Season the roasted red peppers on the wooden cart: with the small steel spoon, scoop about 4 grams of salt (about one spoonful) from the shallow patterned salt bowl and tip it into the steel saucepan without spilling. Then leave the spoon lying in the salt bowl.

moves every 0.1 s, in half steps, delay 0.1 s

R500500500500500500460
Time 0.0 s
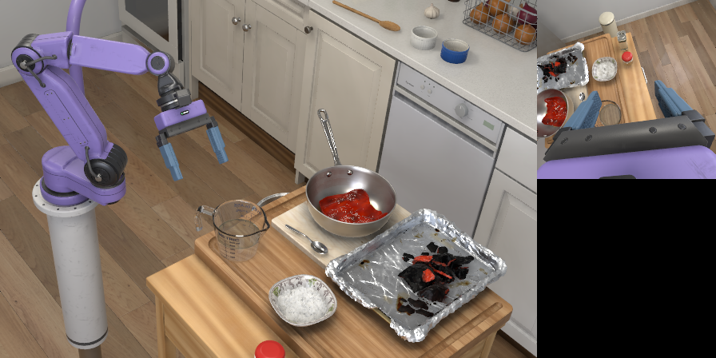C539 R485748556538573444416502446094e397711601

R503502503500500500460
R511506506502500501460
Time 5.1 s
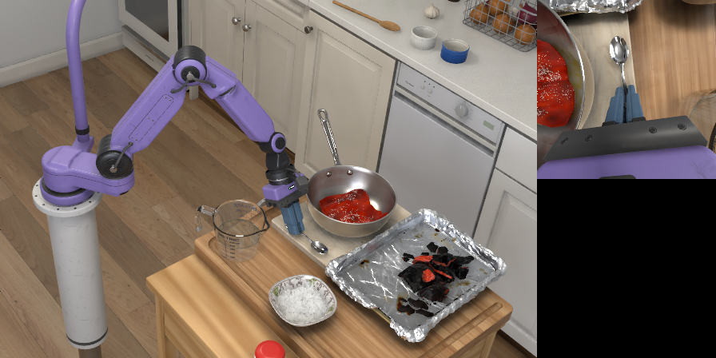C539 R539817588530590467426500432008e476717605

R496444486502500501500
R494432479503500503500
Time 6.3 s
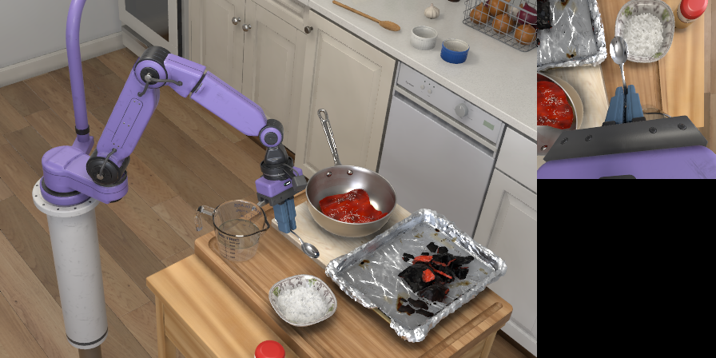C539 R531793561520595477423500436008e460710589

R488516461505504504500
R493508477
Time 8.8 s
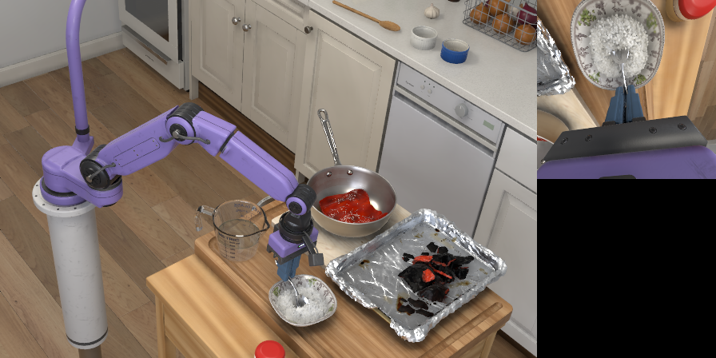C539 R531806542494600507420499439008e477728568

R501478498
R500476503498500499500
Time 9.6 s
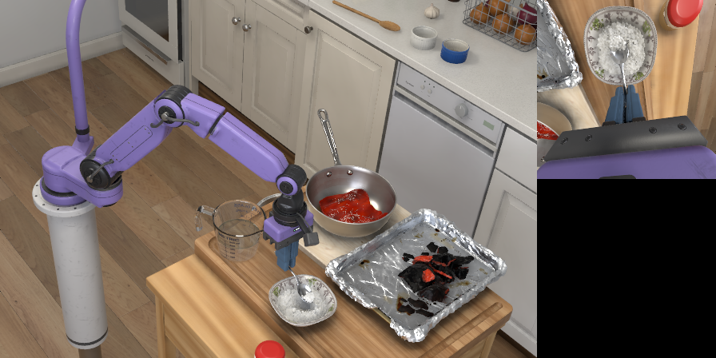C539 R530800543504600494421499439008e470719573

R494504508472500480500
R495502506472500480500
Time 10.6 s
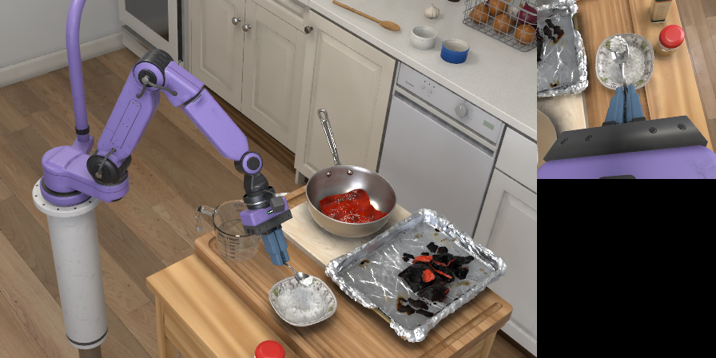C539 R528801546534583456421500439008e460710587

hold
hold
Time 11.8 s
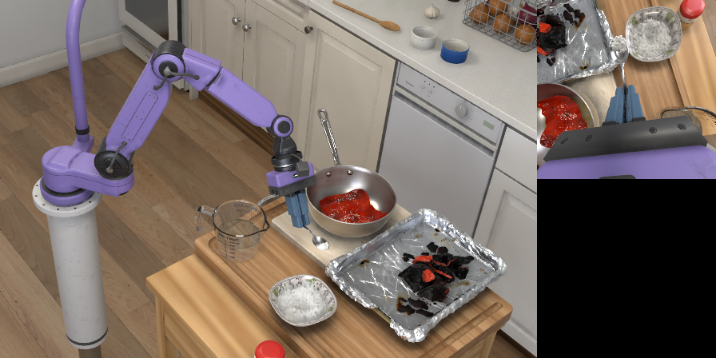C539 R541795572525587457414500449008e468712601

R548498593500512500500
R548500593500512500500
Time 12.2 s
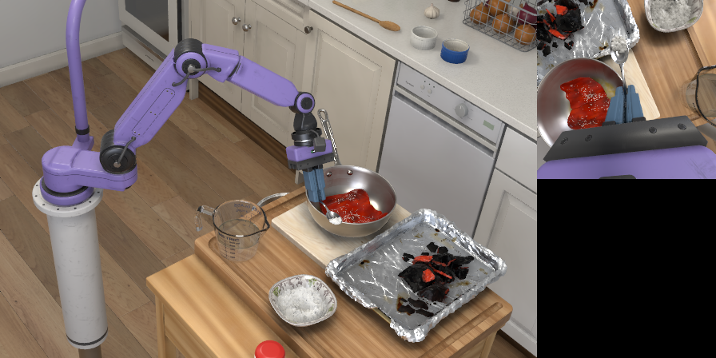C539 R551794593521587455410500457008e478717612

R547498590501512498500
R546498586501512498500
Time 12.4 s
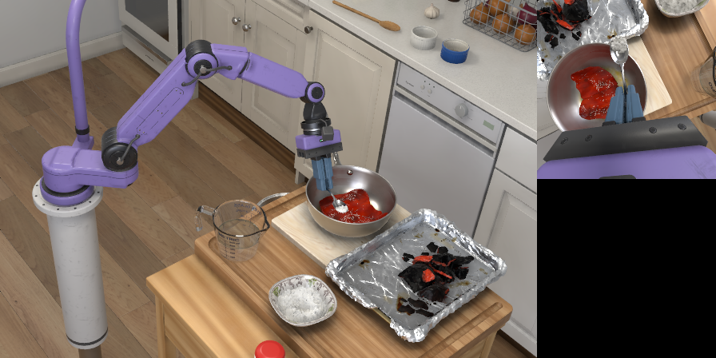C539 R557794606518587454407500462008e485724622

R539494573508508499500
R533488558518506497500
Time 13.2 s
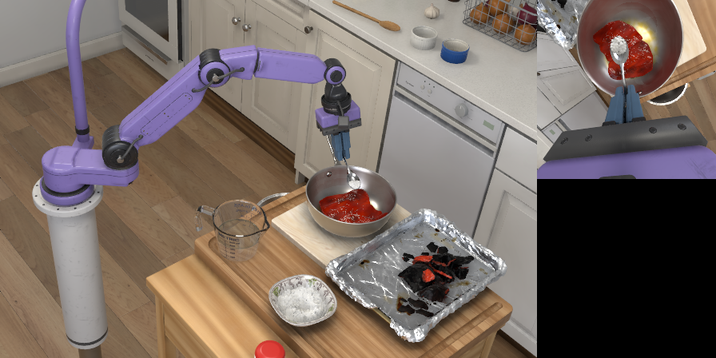C539 R566786622520598495405518473008e488726617

R497472482555500493500
R496474479555500493500
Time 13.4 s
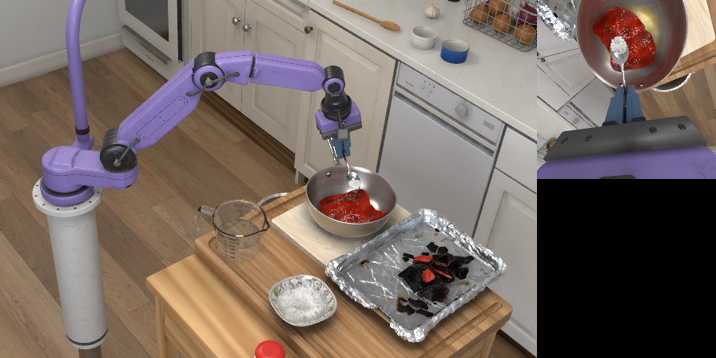C539 R566782620522596517406526477008e486724609

R496474476555500493500
R497476475556500494500
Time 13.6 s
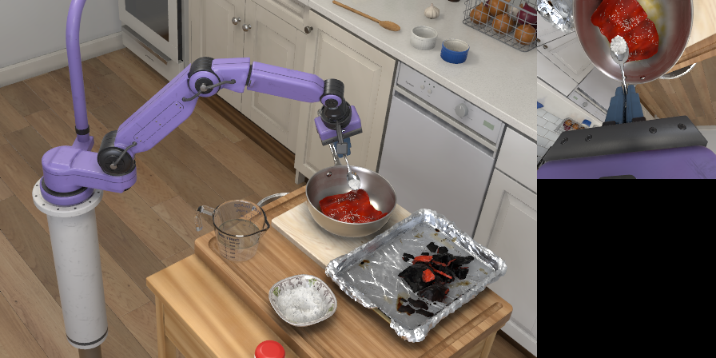C539 R565780618524590536407532483008e484723602

R497478472558498493500
R496478471556500492500
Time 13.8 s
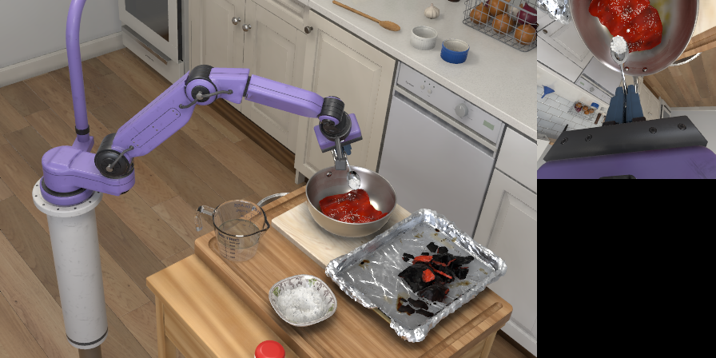C539 R565776614526576559408538493008e484725591

R496478471556500492500
R496480471558500493500
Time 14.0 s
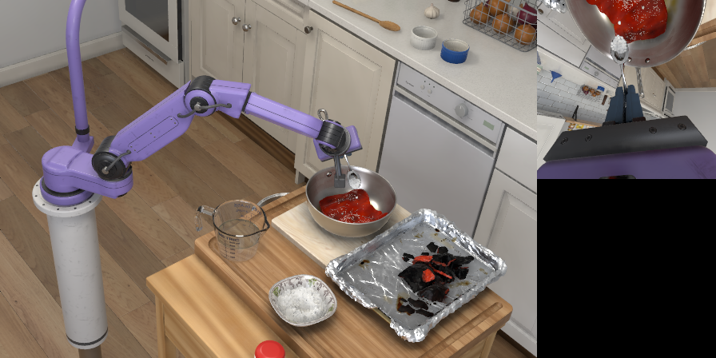C539 R565774612528565570409541499008e484726588

R495484468558500493500
R497488469556500492500
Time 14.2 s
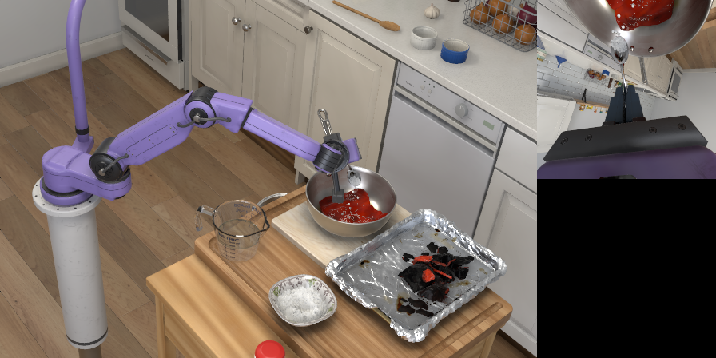C539 R564772608530547583410542508008e485729581

R497492469556500492500
R496494471553500492500
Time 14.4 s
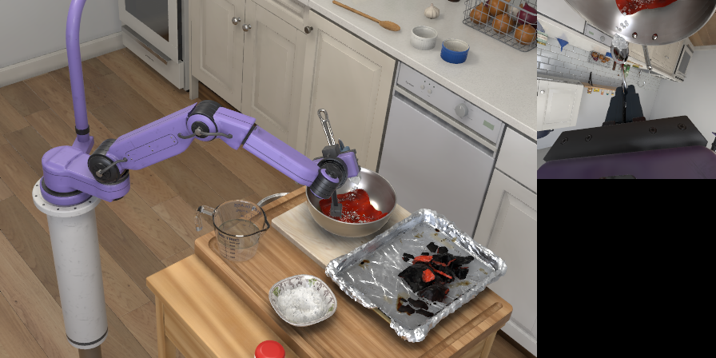C539 R564771605531527591411542517008e487733576

R496496473548500492500
R496500479542500493500
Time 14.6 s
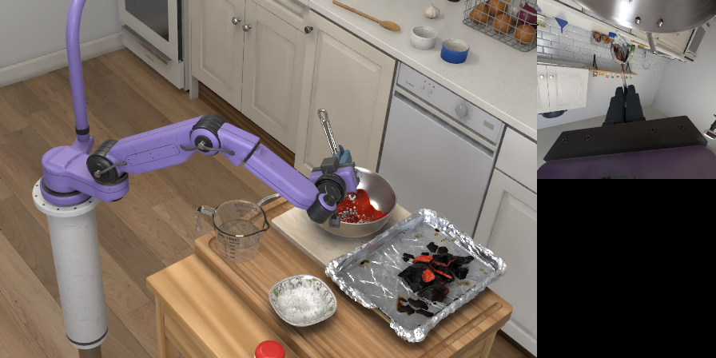C539 R563770601531507595412540526008e489739572

R499502486531500497500
R499502492518500500500
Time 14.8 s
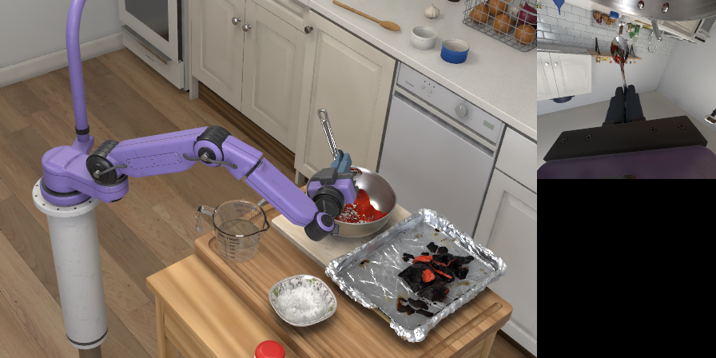C539 R563770599531490595413537532008e491744570

R498500496508500499500
hold
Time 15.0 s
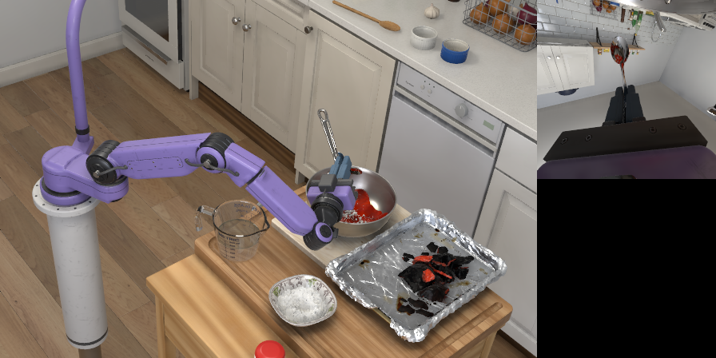C539 R563770598531483593413535535008e492747569

hold
hold
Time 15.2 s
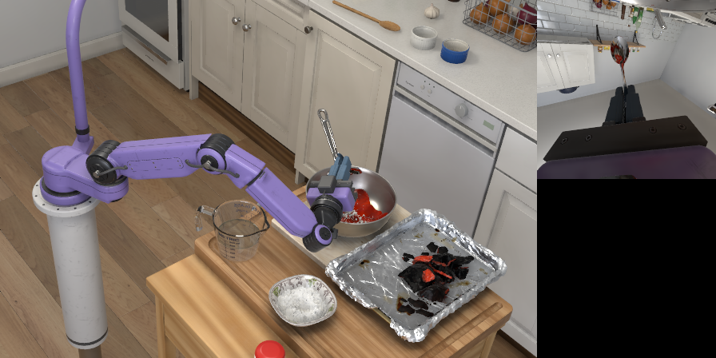C539 R563770598531482593413535536008e492747569

hold
R502498504493500499500
R501494508485500503500
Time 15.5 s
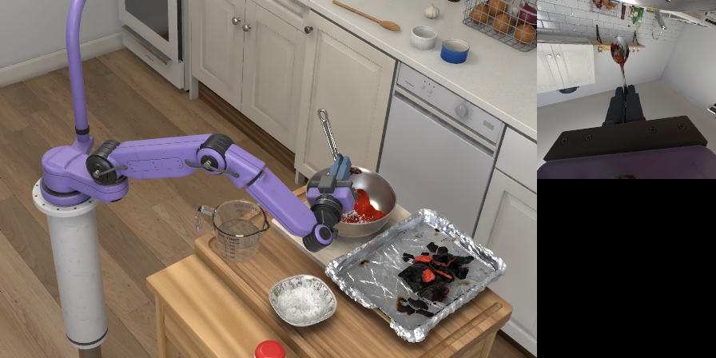C539 R563770598531482593413535536008e492747569

R502488517472500506500
R504486521459500506500
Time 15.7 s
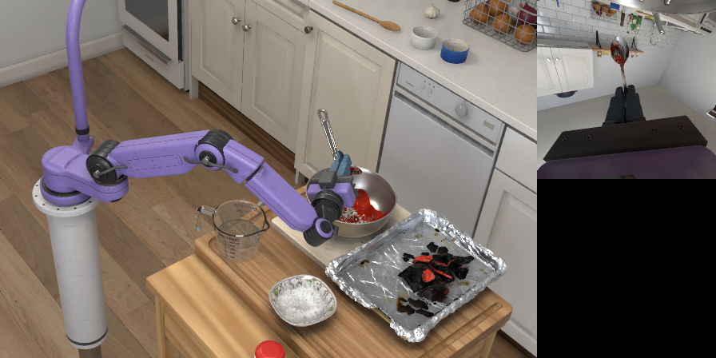C539 R563769599531490594413536533008e491745569

R504486527451498506500
R504486529444500508500
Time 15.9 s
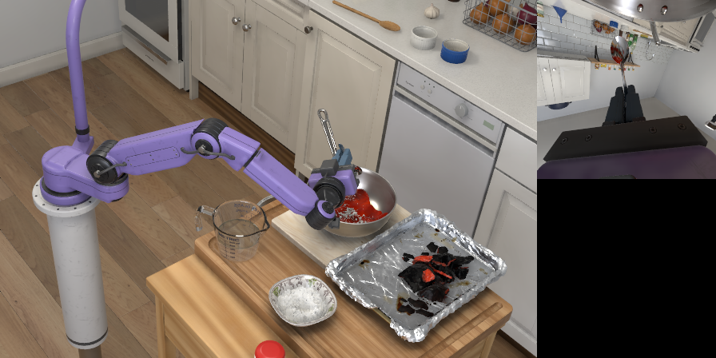C539 R563768601531507595412540526008e489739572

R500490526441500509500
R496494515441500509500
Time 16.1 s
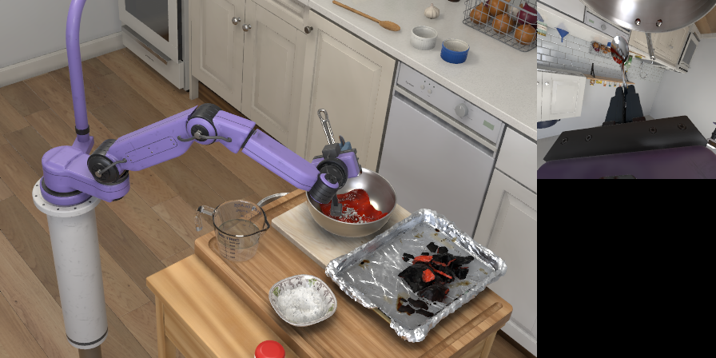C539 R564766605530529591411542516008e486733576

R490498502442500507500
R485502490442500507500
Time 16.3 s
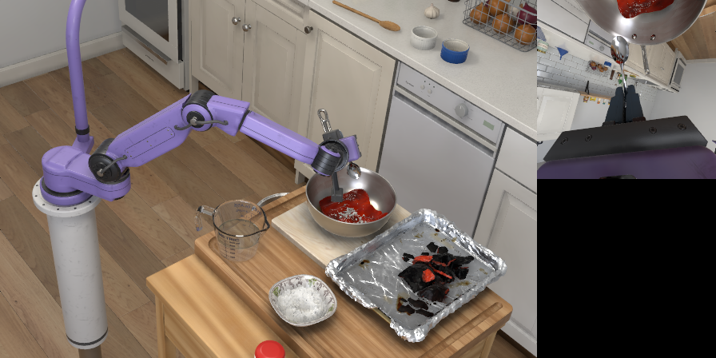C539 R563766606529550582410542507008e484728580

R480508481441500509500
R478514477441500509500
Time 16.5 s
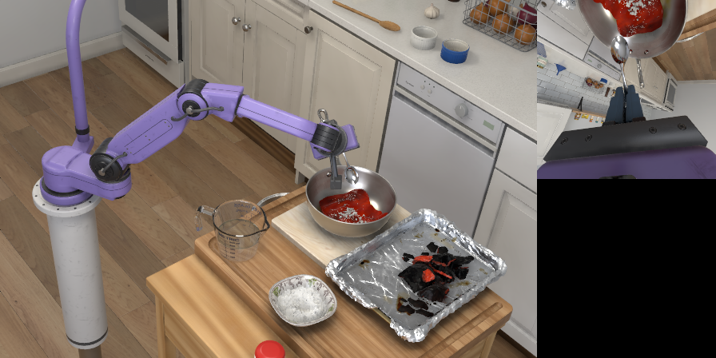C539 R561766604528567568409540497008e481724584

R476518470444500508500
R474522466447498508500
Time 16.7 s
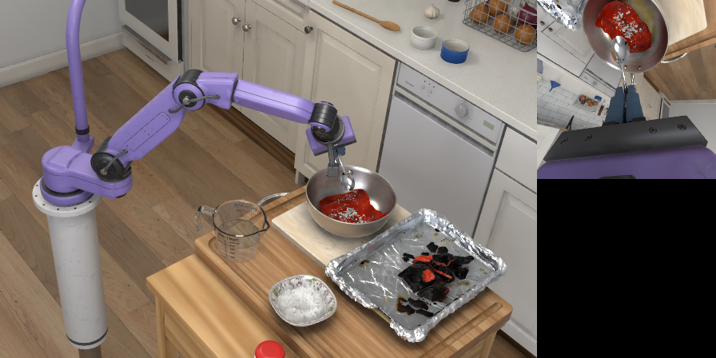C539 R558768601526582552407536489008e479721588

R468528453452494508500
R463534444458490507500
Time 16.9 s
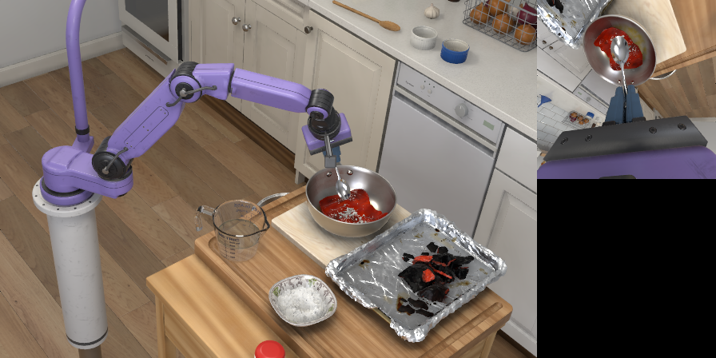C539 R555770597523591535407531481008e477718591

R458538432465486505500
R454542424471484504500
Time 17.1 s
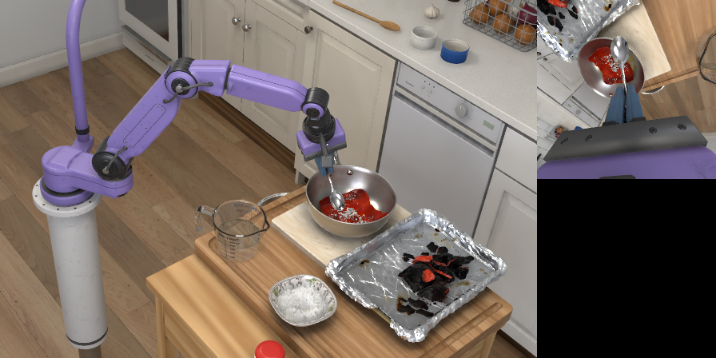C539 R551774590520596521407526473008e475717592

R452544420473482504500
R452544420473482504500
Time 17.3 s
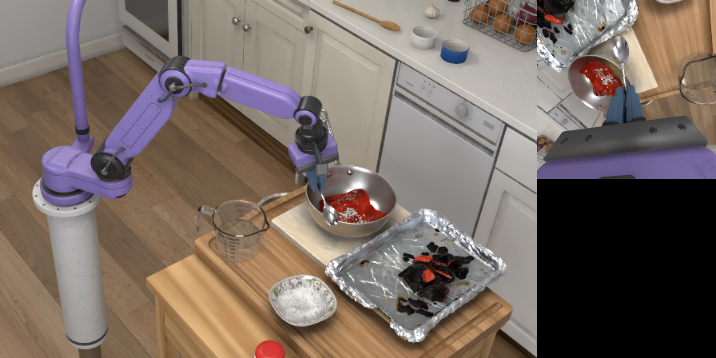C539 R546779581518598512409521464008e472715591

R451544418476484504500
R451544418476484504500
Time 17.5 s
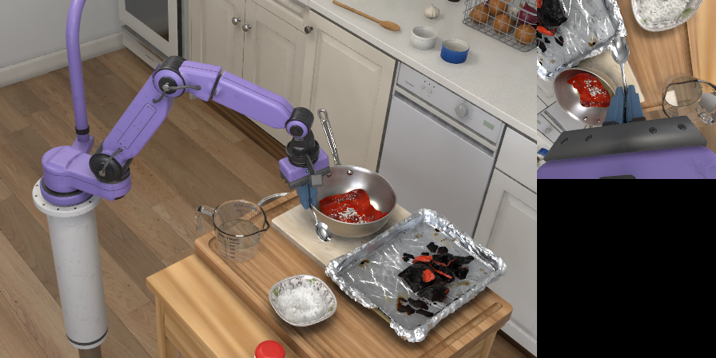C539 R541784572516599504412516456008e469714589

R452544417473482504500
R455542419473484504500
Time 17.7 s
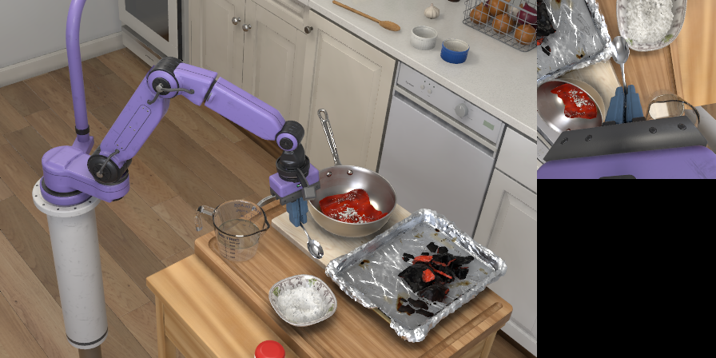C539 R536789563515599496415511449008e467713586

R463544428479486504500
R475546439485490503500
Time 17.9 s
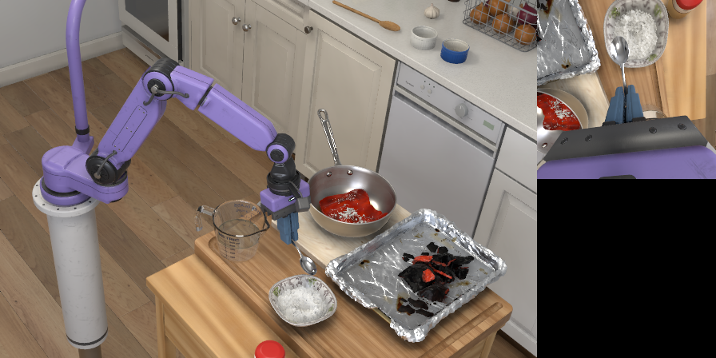C539 R531794554514598487418504443008e465713584

R488548454490494502500
R500546469496496502500
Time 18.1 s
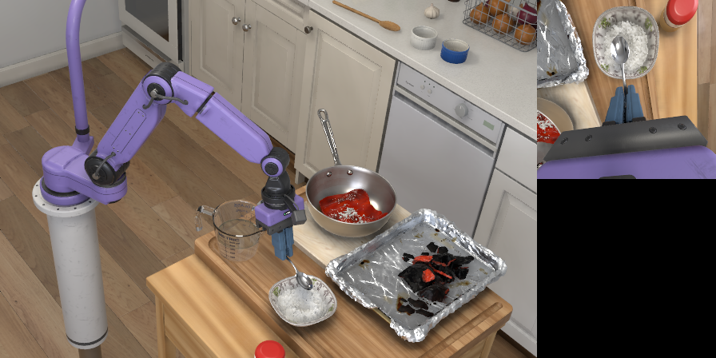C539 R529799547514598483420501440008e465713581

R506542479
R509538486
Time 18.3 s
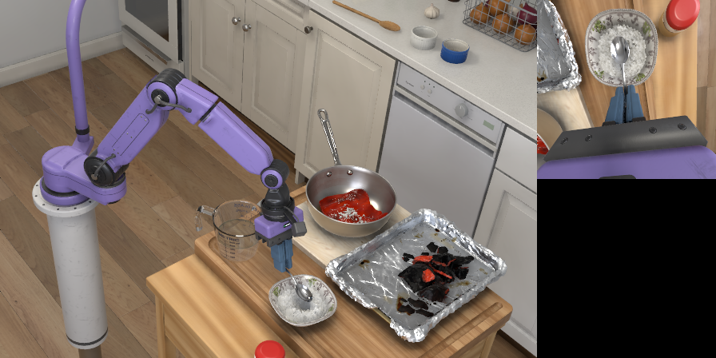C539 R529805544513597482421499439008e467715579

R506528492
R503520497
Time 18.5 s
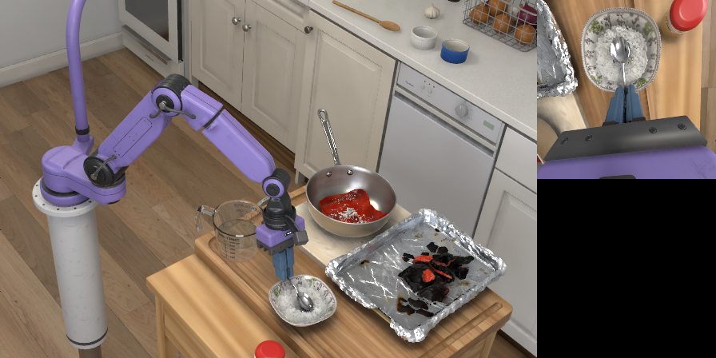C539 R530809543513597482421499439008e470717577

R501512498
R500508500
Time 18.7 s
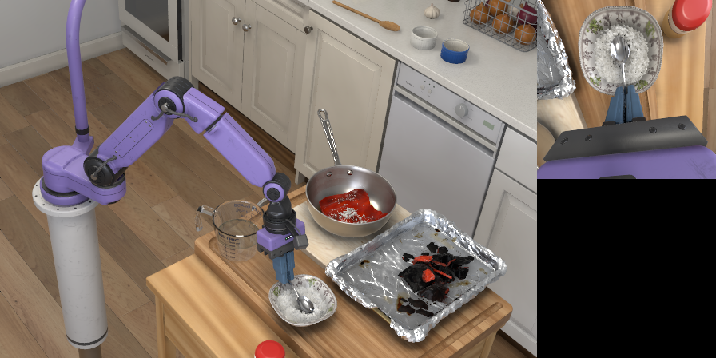C539 R530811543513597482421500439008e471718577

hold
hold
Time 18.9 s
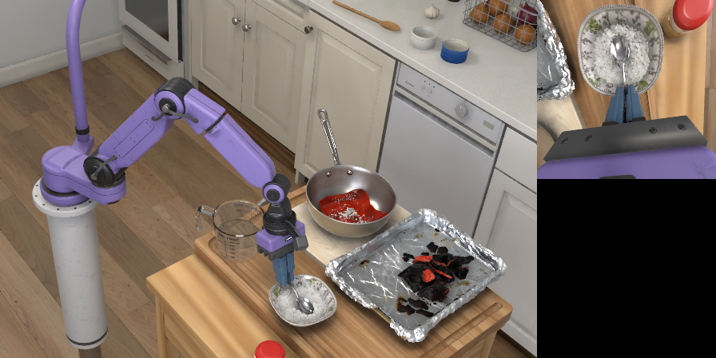C539 R530811543513597482421500439008e471719576

hold
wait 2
R501500498500500500526
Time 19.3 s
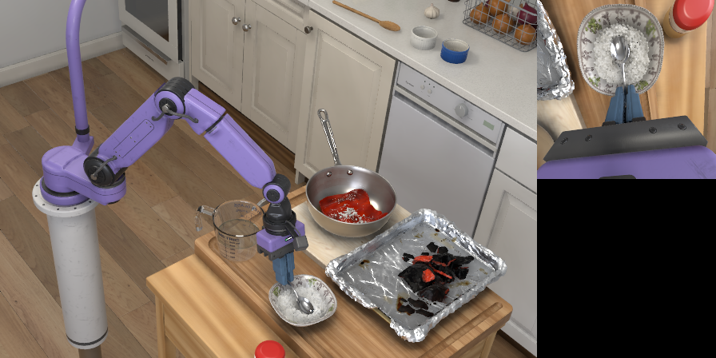C539 R530811543513597482421500439008e471719576

hold
R500500500
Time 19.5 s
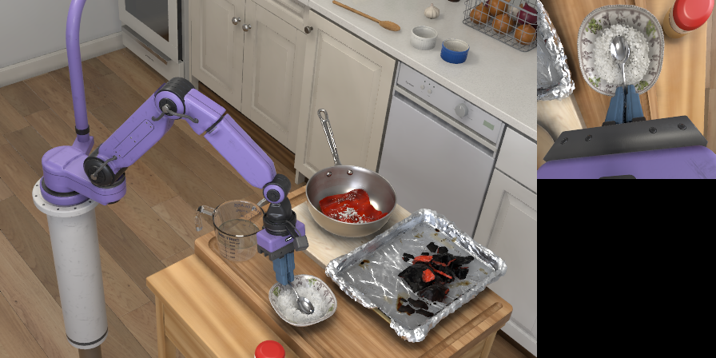C539 R530811543514597482421500439008e471719576

hold
hold
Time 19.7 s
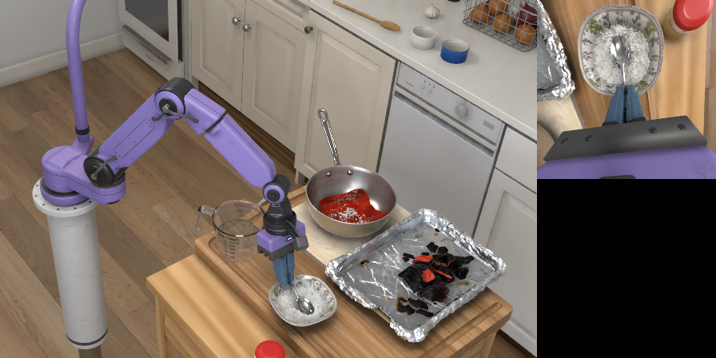C539 R530811543513597482421500439034e471719576

hold
R500498500
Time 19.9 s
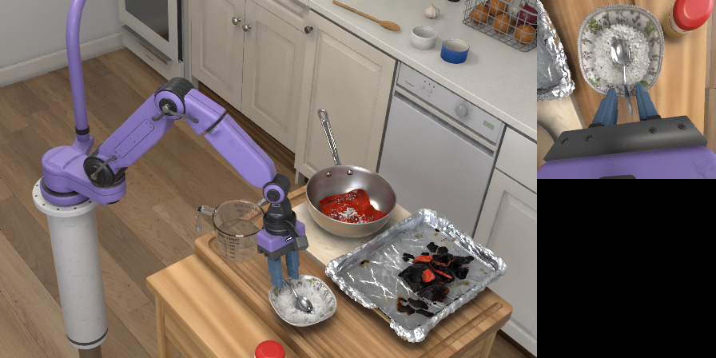C539 R530811543513597482421500439034e471719576

R499488502
R496474505
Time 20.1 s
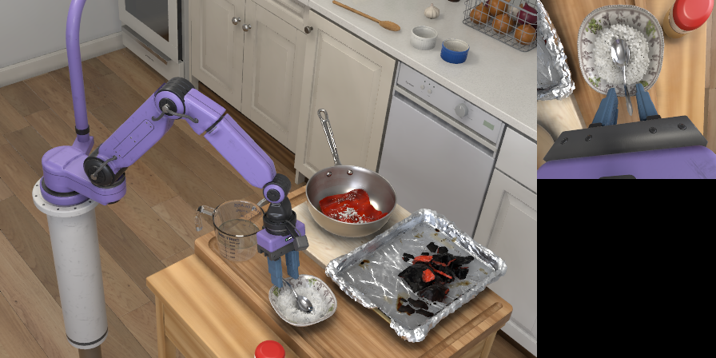C539 R530811543513597482421500439034e471719576

R494456508497500497500
R491440514494500495500
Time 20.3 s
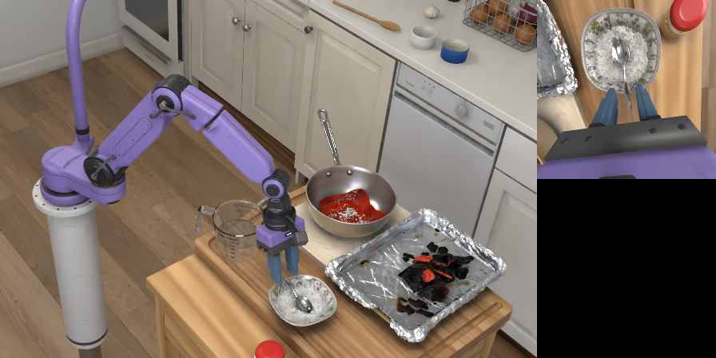C539 R530807543514597481421500439034e470718577

R488426518491500492500
R486422520486498491500
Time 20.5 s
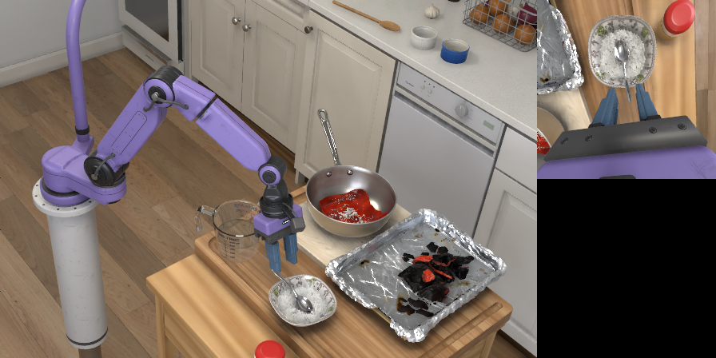C539 R529799545516596478421500439034e466714580

R486422520485498490500
R486430517488500490500
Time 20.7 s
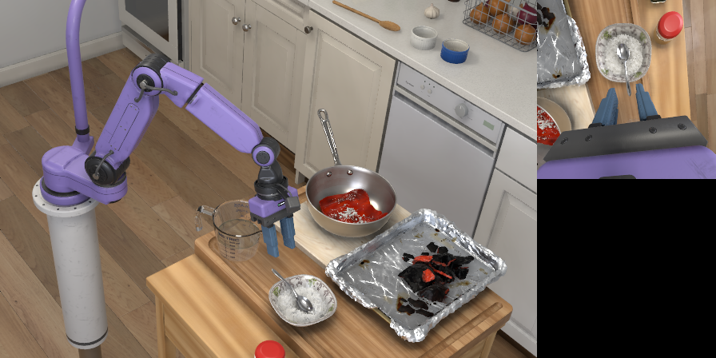C539 R527790547520594473421500439034e460710584

R491450511491500492500
R495472506
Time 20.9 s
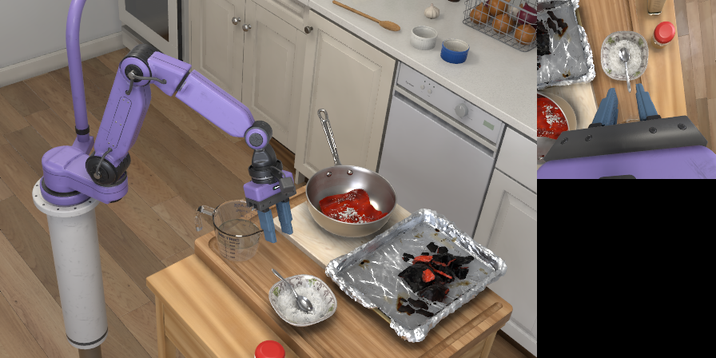C539 R525783549524592469421500439034e454707588

R497488503498500499500
hold
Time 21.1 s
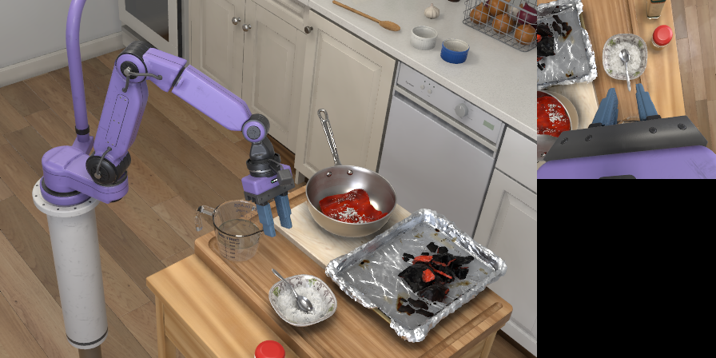C539 R525781550525591468421500439034e451706589

hold
hold
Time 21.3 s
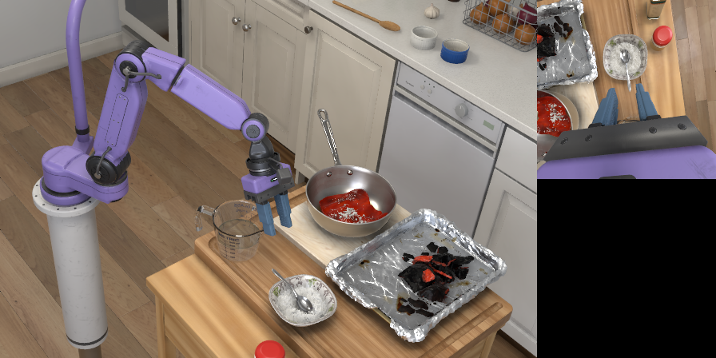C539 R525781550525591468421500439034e451706589

hold
hold
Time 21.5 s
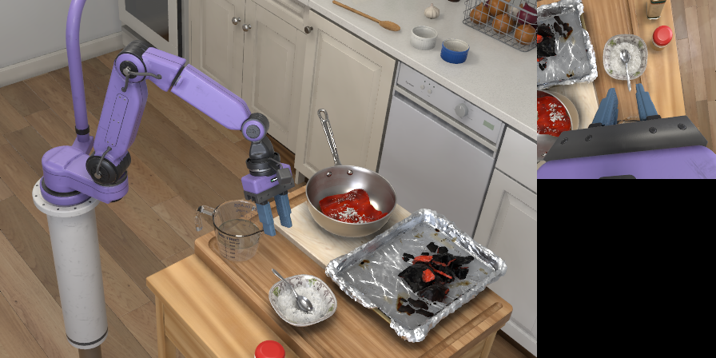C539 R525781550525591468421500439034e451706589

hold
hold
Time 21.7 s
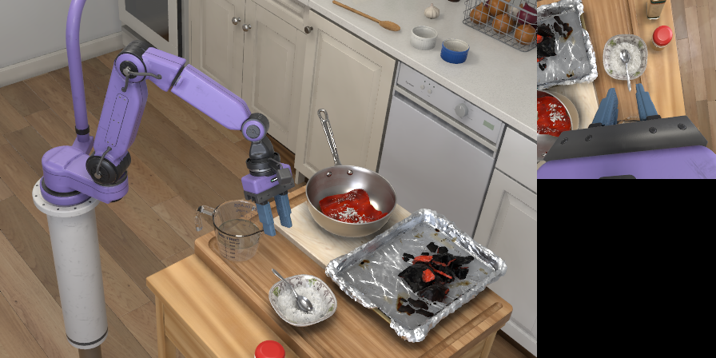C539 R525781550525591468421500439034e451706589

hold
hold
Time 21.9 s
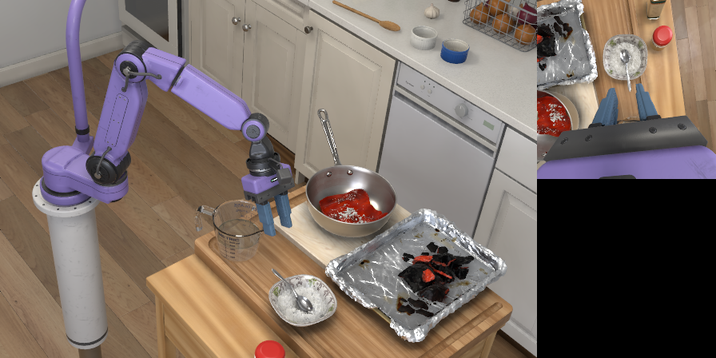C539 R525781550525591468421500439034e451706589

hold
hold
